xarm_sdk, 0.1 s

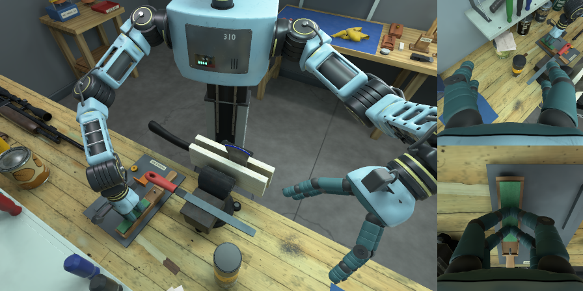R 544 -187 55, 1 1 -100, -34 -94 -1, 0, tips 19 -6 129, 19 7 129, -19 6 129, -19 -7 129. L 623 264 388, 36 -65 -67, -87 -49 0, 112, tips 19 66 131, 19 -66 131, -19 -66 131, -19 66 131. Base. Camera 782 142 753, -62 -13 -77, -20 98 0
right.set_servo_cartesian([544.1, -187.5, 54.8, -179.4, -0.1, -19.9])
right.set_gripper_position(0)
right.move_thumb(18.5, -6.1, 129.5)
right.move_index(18.6, 6.6, 129.4)
right.move_middle(-18.6, 6.0, 129.3)
right.move_ring(-18.6, -7.0, 129.3)
left.set_servo_cartesian([622.9, 263.8, 388.2, 179.7, -48.0, -60.3])
left.set_gripper_position(850)
left.move_thumb(18.6, 66.1, 131.1)
left.move_index(18.6, -66.1, 131.0)
left.move_middle(-18.6, -66.1, 131.0)
left.move_ring(-18.6, 66.1, 131.0)
base.move(0.0, 0.0, 0.0)

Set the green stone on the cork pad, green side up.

right.set_servo_cartesian([543.0, -187.9, 46.5, -179.5, 0.0, -19.9])
right.set_gripper_position(30)
right.move_thumb(18.6, -9.9, 131.7)
right.move_index(18.6, 10.3, 131.2)
right.move_middle(-18.6, 9.9, 131.2)
right.move_ring(-18.6, -10.1, 131.3)
left.set_servo_cartesian([622.4, 264.0, 388.3, 179.8, -48.0, -60.3])
left.move_middle(-18.6, -66.2, 131.0)
left.move_ring(-18.6, 66.2, 131.0)
base.move(-0.1, 0.2, 0.0)
